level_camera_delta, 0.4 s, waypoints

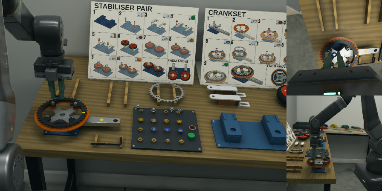R -238 640 900, 1 100 0, 100 -1 -5, 17. Base. Camera 737, 3 57 82, 100 -5 0

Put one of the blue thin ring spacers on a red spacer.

R481509504500495501496 B500500500
